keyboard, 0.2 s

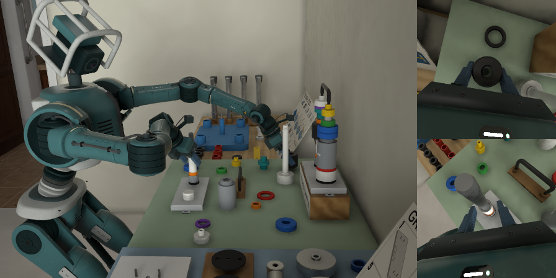R -82 493 1363, 37 77 52, 81 0 -59, 46. L 282 555 1506, 53 85 -4, -10 1 -100, 55. Base. Camera 596, -1 29 96, 100 5 0

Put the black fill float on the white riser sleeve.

R> a6 r33 s13 k1 e1 j1 L> a26 r22 s8 e4 x8
